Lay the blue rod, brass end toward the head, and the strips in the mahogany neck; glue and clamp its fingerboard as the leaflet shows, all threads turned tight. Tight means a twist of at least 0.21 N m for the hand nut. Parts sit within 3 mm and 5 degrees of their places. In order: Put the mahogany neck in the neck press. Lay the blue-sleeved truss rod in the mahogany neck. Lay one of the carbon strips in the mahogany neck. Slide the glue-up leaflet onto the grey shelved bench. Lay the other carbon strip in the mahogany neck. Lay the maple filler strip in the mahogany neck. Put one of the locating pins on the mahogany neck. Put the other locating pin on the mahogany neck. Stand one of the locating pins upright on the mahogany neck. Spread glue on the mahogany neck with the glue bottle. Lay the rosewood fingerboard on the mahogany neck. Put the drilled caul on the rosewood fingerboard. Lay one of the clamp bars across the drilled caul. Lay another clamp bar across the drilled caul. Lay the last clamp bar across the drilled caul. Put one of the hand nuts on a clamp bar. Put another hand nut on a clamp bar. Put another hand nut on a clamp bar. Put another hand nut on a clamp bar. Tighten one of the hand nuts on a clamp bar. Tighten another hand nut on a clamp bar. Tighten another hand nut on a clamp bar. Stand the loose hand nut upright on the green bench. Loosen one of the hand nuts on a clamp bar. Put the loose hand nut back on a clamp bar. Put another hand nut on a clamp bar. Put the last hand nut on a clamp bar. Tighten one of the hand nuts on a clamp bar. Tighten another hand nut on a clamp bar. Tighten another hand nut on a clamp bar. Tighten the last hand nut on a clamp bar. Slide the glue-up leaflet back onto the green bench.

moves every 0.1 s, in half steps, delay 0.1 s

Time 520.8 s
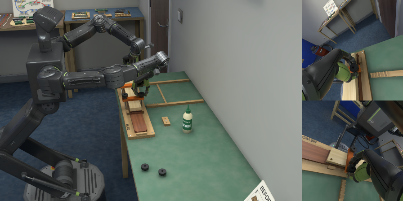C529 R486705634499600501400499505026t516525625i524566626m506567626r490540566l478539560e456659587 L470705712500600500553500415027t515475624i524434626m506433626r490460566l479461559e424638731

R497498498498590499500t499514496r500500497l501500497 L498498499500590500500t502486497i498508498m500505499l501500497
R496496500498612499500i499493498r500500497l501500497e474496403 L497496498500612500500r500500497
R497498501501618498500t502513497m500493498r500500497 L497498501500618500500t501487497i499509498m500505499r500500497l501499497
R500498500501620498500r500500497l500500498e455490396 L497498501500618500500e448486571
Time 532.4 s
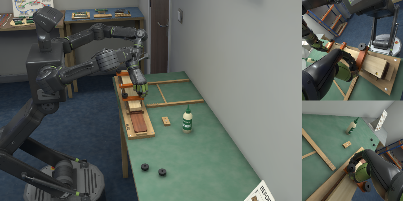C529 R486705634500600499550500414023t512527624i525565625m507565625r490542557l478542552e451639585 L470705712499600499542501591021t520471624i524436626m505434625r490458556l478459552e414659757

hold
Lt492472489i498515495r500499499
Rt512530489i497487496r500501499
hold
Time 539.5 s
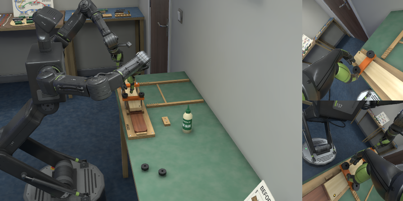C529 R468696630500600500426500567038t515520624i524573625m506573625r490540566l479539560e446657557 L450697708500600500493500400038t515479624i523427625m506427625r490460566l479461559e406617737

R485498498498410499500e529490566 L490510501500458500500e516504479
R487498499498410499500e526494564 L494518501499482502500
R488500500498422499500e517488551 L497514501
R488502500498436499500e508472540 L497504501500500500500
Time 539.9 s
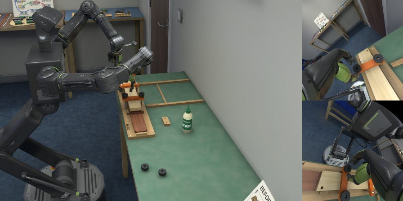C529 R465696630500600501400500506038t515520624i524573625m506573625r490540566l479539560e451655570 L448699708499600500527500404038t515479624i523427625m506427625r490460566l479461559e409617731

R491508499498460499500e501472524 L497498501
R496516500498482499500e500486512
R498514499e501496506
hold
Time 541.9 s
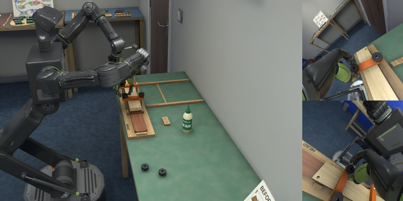C529 R464703630500600500403500474034t515523624i524572625m506572625r490540566l479539560e453652575 L448704708499600499527499404037t515479624i523427625m506427625r490460566l479461559e411619732

Rt500498500i500496500m500496500 L497502501t500495500i500505500m500505500
Ri500495500m500496500 Lt500501500i500505500m500505500
Ri500495500m501496500 Lt500499500i500501500m501500500
Rt500504500i500499500m500499500 Lt500493498i500502499m500501499r500500499l500500499
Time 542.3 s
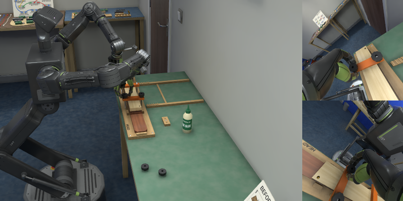C529 R464704630500600500403500474030t515522624i524566625m506567625r490540566l479539560e453653575 L448705708499600499527499404028t515476625i524433626m506434625r490460566l479461559e411620732

Rt501510499i499498499m500498499r500500498l500500498 Lt501487497i499503499m500503498r500500497l501500497
Rt501515497i499496498m500495498r500500497l500500497 Lt501485496i499506498m500505498
R497498501500506500500i499495498 L497498501500504500500r500500497l501499497
R497498501500544500500t501514497i500494499m500493498r500500497l501500497 L497498501501544498500i499507498m500505498r500500497l501499497
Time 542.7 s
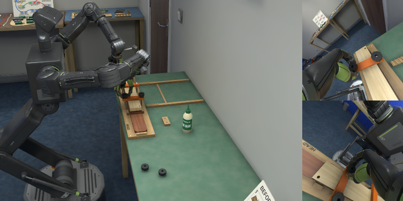C529 R464704630500600500403500475025t515525624i523565625m506566625r490540563l479539557e453653575 L448705708499600499527499404018t515468623i523435625m506436624r490460563l479461557e411620732

R497498501500590500500t501513497r500500497e478500441 L497498501501590498500m500503500
R497498501500612500500i499494499l501500498 L498496499500612500500t500497500i500503500r500500497l500500498
R497498501500618500500m499493497r500500497l500500498e456500413 L497496498500616500500m500502500l500500498e449498570
R498498499503618499500t505513497l500500498 L498498499498618499500t500496500i500504500m500503500r500499497l500500498e444526597
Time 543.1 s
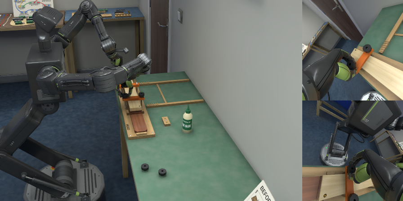C529 R464704630500600499408500538024t512526624i524564625m506566625r490540560l480539555e449653565 L448705708499600500463499407009t516462621i523438624m506439623r490460560l479460554e406618739

R500500500503618499500 L497500501498618499500t500499500i500503500m500501500l500499498
R500500500500616500500m500492497r500501498l500501498e436492422 L496500502498614499500t500501501i500502500r500499498e430574619
R500498500500612500500 L496500502500608500500t500504502i500501500m500499501r500499499
R501498498501600498500e446482451 L498502503500596500500t500505502r499498500l500499501
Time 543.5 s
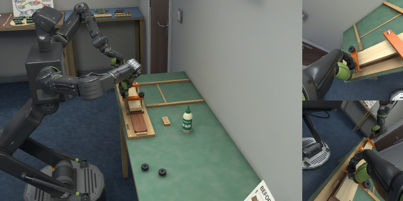C529 R464704630499600499469501595024t513526624i524565625m506566625r491541558l479540552e437652546 L448704708499600499405499468008t516462622i523439625m506440623r490459557l479459552e392627761

R499498497501586498500t505512497r499501499l500501499 L499502502498586499500t499504501m500499501r499499502l500500502
R499498497501578498500e464464482 L499500502498578499500r500500503l500501503
R498500499501574498500 L499500502498574499500t499503501i500498501m500498501r500501504l501501503
R498500499501572498500i498493498r500502499l500501500 L499500502498572499500i501499501m500499501r500501504l501501503e482550524
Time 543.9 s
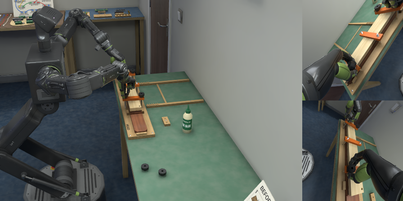C529 R464704630499600500533501595024t514527624i524565625m506566625r490541557l478541551e427647539 L448705708499600500405499531013t516467624i523439625m506439625r490458560l478460554e379639773

R497500498498572499500e497486505 L501500503497570501500r500501503l501501503e497564524
R498498496497574501500e512498510 L501502503499572502500t499501500i500498500m500498500r500501503e511570516
R499500497498580499500 L499502502499578502500l500500502e523558508
R499500497498584499500 L497502501499582502500
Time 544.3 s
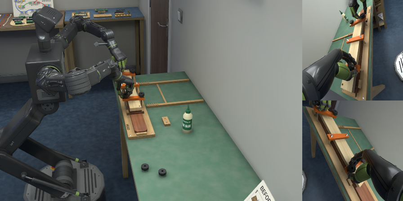C529 R464705630499600500577501564024t515527624i524566625m506567625r490543556l478542551e426644539 L448704708500600500435500576016t516468624i524437625m506437625r490460564l479461557e378651778

R498498496498590499500 L497502501499590502500r500500501
R498500496497600501500e548446589 L497500498499598502500
R498500496497608501500 L497502498499606502500i500501500
R498498496497614501500e545452620 L497502498501614503500e589508452
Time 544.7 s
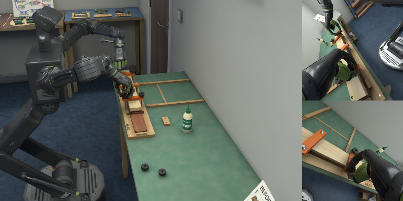C529 R465705630500600500600500499024t516527624i524566625m506566625r490543556l478542551e434635553 L448704708501600500499500600018t515469624i523436625m506436625r490460565l479461558e388657776

R497498498498616499500 L497502498501618503500t500498500i500504500m500503500
R497498498498618499500e532480607 L498502499502620501500t500501500i500501500m500501500r500500501l500500501e589502433
R498498496500618500500t501507499i499495499m500496499 L497500498502620501500t500511500i500490499m500491499
R496498495500620500500t500501500i500499500m500499500e518500573 L496502500502618501500t499513500i500488499m500490499e567494431
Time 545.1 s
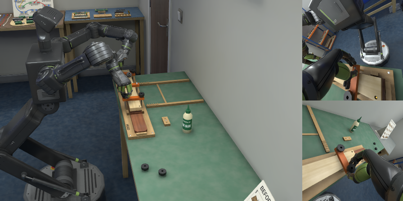C529 R465704630500600499564499423024t516526624i523565625m506565625r490543556l478542551e442628577 L449704708501600498576500565019t515469624i524436626m506435626r490460566l479461559e406658764

R495498497499600502500t500499500i500503500m500503500e504488561 L496500502503600502500t500509500m501490499e549476441
R497498501500554500500t502498499i500505500m500505500 L497498501502556501500t500505500i500498500m500497500
R500498500501516498500t502497500i500505500m500506500 Lm500501500
Rt501498500i500503500 L497500498502502501500t500499500
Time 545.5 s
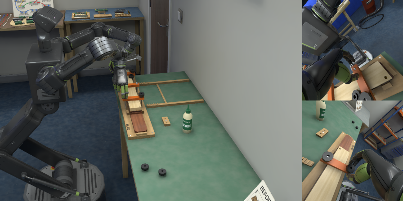C529 R464704629500600499512499401031t516522624i524569625m506568625r490543556l478542551e444626589 L448705709500600498599501514040t515480624i523426625m506425625r490460566l478461559e416655754

R500498500500500500500t500499500i500503500m500503500r500499501l500500501 L499498497m500502500
Rt499500500r500498504l501498503
Rr500499503l500499503 L498498499
Rm500501501r500499506l501498505
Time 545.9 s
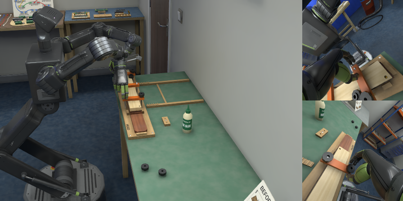C529 R464704629500600499512499401036t516521624i524572625m506572625r490542558l478541553e444626589 L448705708499600499599501513038t515479624i523427625m506427625r490460566l478461559e417656753

R498498499500482500500l500499503 L498498499500482500500
R498500499500436500500l500500503 L498498499501436498500e475496529
R498498499500398500500r500500502l500500502e483488449 L496498500501398498500
R497498498500384500500r500500502l501499502 L494498501500384500500
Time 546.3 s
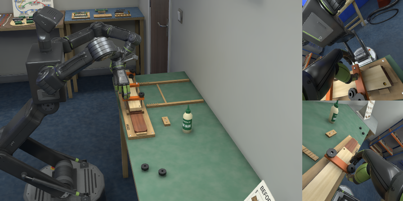C529 R465705629500600499542499409037t516521624i524573625m506573626r490541563l478540557e443625587 L449705708500600500590500543038t515479624i523427625m506427625r490460566l478461559e414655756

R497496501500382500500r500500502l501500501e474504410 L496498500498382499500e424502568
R498498499500382500500l500500501 L498498499498380499500
R499498497500384500500r500499501l500500501e465534383 L498496499498382499500e410494557
R499500497502388501500 L499496497498386499500
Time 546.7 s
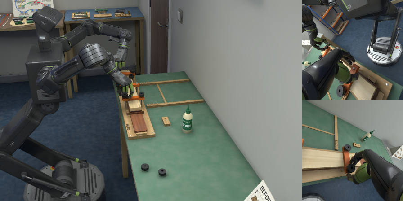C529 R464705629500600498597500474037t516521624i524573625m506573626r490541565l479539559e438626568 L448705708500600500525500597038t515479624i523427625m506427625r490460566l478461559e398655770

R498498499503396499500e455554391 L498496496498392499500e422484534
R499500497503406499500 L498498496498404499500
R499498497501416498500 L498496499498416499500e450470511
R500500500500422500500 L498498499498422499500
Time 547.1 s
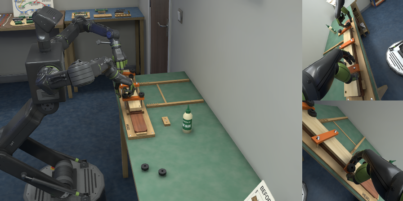C529 R464705629500600499588501547037t516521624i524573625m506573626r490540566l479539560e429637546 L448705708499600500452499588038t515479624i523427625m506427625r490460566l478461559e382652777

R500498500502424501500 L498496499498424499500
R500498500502426501500e495550473 L498498499500424500500
R501498498500426500500e511564483 L500498500500424500500e508480491
R501500498500422500500e520570491 L500498500500422500500
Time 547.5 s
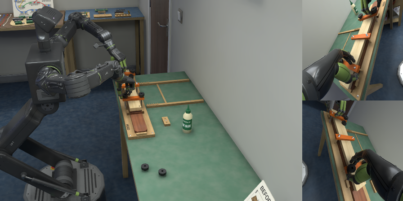C529 R464705630500600499549501587037t516521624i524573625m506573626r490540566l479539560e426646538 L448705708499600500412499548038t515479624i523427625m506427625r490460566l478461559e377645777

R500500500500418500500e529560506 L500498500500418500500
R498500499500414500500 L501498498500412500500
R498498499500406500500 L501498498500404500500
R497498501500396500500 L500498500500396500500e583448425
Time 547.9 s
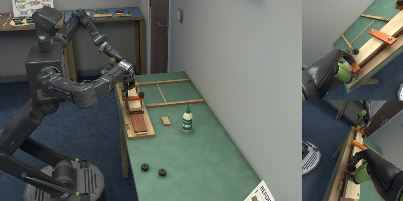C529 R464705630500600499489501599037t516521624i524573625m506573626r490540566l479539560e432658540 L448705708499600499401499487038t515479624i523427625m506427625r490460566l478461559e385639772

R497498501500388500500 L500498500500388500500
R497498501500384500500e562504582 L497498501502384501500e584460404
R497500501500382500500 L497500501502382501500
R497498501498382499500t499504501i500495500m500495500e552496594 L497498501502380501500t500496500i500503500m500504500e564488417
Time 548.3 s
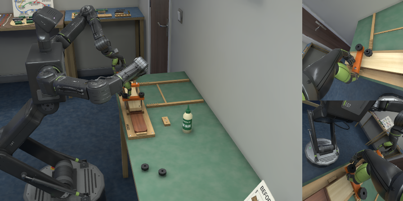C529 R464704630500600500419500558037t516521624i524573625m506573626r490540566l479539560e444660554 L449705708500600499442500418038t515479624i523427625m506427625r490460566l478461559e402630755

R497498501498380499500m500494500 L496500500499380502500i500510500
R497498501498386499500t500504500i500495500m500494500e530482583 L494500498499386502500t500496500m500504500e536490435
R499498502497426498500t500501500i500495500m500495500 L496500500501426503500t500496500i500504500m500504500
R497496501497476498500t500506499i500499500m500499499 L498496499500478500500t500496500i500502500m500504500
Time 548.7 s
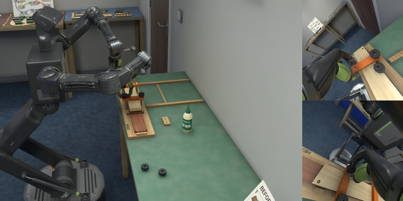C529 R464704630499600501402499480029t516523625i524567625m506567626r490540566l479539560e453659572 L449705708500600500522500402027t515475624i524436625m506431625r490460566l478461559e413628740

R497498498498538499500t500511498i500497499m500497498r500500498l500500498 L496498500499538502500t500496500m500504500e489492510
R498498499499590497500t501517496i499495498m500495497r500500497l501500497 L498498499499590502500m500501500
R498498499498614499500r500500497e468500423 L497498498500614500500t500493498i500504499m500503499r500500498l501500499
R498498499500620500500t504515496i499494499m500493498r500500497l501501497 L497498498498618499500r500500497l501500497e452514576
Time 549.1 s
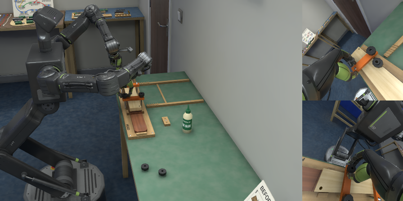C529 R464705630500600500401500517025t513526624i524565625m506566625r490540564l479539557e452659568 L448705708499600500484500401022t515472624i524435625m506435625r490460566l478461559e411626741

R498498499500620500500t506515496r500500497 L497498498498618499500t500493498m500503499
R498498499500620500500m500492498r500500497l500500498 L498500499500618500500i499506499r500500497l500500497
R498498499500618500500i499494498r500500497l500500498e435492419 L497500501500614500500t500495499i499502500r500500497l500500498e418544592
R498498499501614498500 L498500503498610499500t498504501i500496501m500498501r500500499l500500499
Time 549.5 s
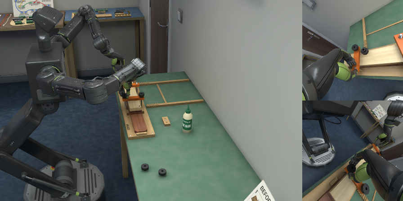C529 R464705630499600499450500587024t513527624i524566625m506567625r490540560l479540555e441659550 L448705708498600500414498449011t516465623i523440624m506438624r490460562l479461556e398630758

R498498499501602498500t506513497i498493498r500501497l500501498 L496500502499602497500t498507502i501496501r500500502l500500502e420554570
R499498497501590498500 L499500502499590497500t498508502i501496501r500501503
R499498497501584498500 L500500500498584499500t499503501r500500502
R498498499500582500500i499492498r499501499l500501499e478478486 L499502502499580502500t500500501r500500502l500500502
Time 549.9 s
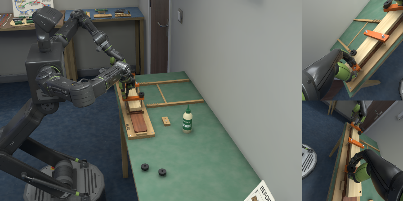C529 R464705630500600499520501598024t514527624i524566625m506567625r490541557l479541552e430656538 L448705708499600500402499519020t515471624i524437625m506436625r490461564l479461557e382640773

R498498499500580500500 L497500501500576500500t500499500
R497498498501578498500 L498500499498576499500r500500502e499554516
R497498498499580497500t505514497r500502499e511462521 L500500500497578501500t500498499r500499501l501500501e515568514
R498498499498574499500 L499502502499572502500
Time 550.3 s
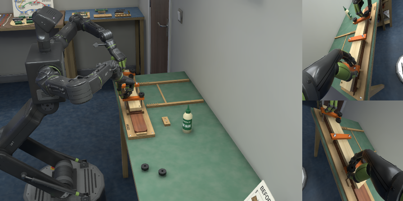C529 R464705630500600500571501571024t515528624i524566625m507567626r490541557l478541552e428652537 L448704708500600500428500570020t516471625i524436626m506436625r490460566l478461559e378649778

R498498499500542500500 L497500501499542502500
L497500498t499500500
R498498496500502500500 Lm500499501
L497500498500500500500
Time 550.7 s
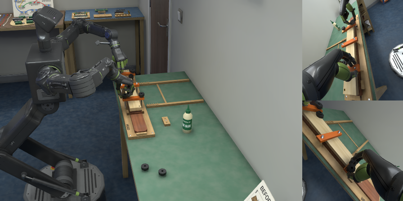C529 R465705630500600500586500550024t516527625i524566625m507566625r490543556l478541551e430647541 L448705708499600500449500586019t515470624i524436626m506437624r490460566l479461559e381655778

Rt504513497
Rm499493498 Lm501498501
R498498499t504512497i498493498 L498494499t500504500i500497500m501494501
L498490499m501493501
Rm500494498 L498482499m500495501
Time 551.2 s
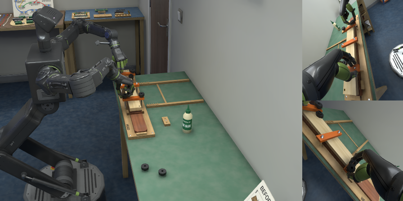C529 R465705630500600499587501550024t516527625i524566625m506566625r490543556l478541551e430647541 L448704708500600500449500586021t515471624i524435626m507435625r490460566l479461559e381655778

L498472499m499500500
L498456503
L493434515500496500500
L484436544500488500500
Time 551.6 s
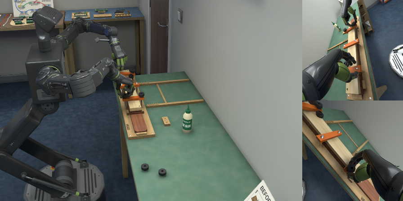C529 R465705630500600499587501550024t516527625i524566625m506566626r490543556l478541551e430647541 L448699708500600500449500586027t515474624i524433626m506432626r490460566l479461559e380654778

L470460585500478500500m500501500
L459484614500472500500e401530525
L455494623500470500500
L455496623500468500500
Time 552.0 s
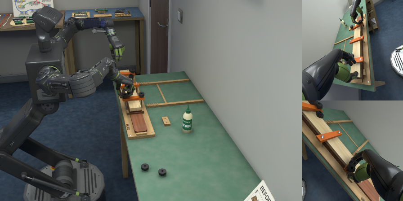C529 R465705630500600499587501550024t516527625i524566625m506566626r490543556l478541551e430647541 L442690725500600499437501578026t515474624i524433626m506432626r490460566l479461559e366656782

L457498624502468501500
L457498624502466501500
L457498624502464501500
L461500615502466501500
